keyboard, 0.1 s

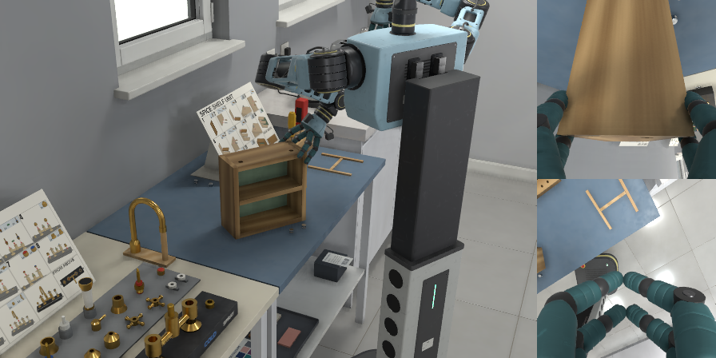R 396 545 2229, 0 100 0, 85 0 53, 0, tips 19 -10 130, 19 5 127, -19 7 128, -19 -8 128. L 84 812 1913, -63 71 -33, 47 0 -88, 105, tips 19 60 132, 19 -61 132, -19 -61 131, -19 60 132. Base. Camera 1869, 0 43 90, 100 0 0

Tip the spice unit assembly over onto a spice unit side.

R> thumb 0 5 -3 index 0 -7 -4 middle 0 -7 -4 ring 0 7 -4 L> x8 thumb 1 12 -2 index 0 -17 -2 middle -1 -17 -2 ring -1 14 -2
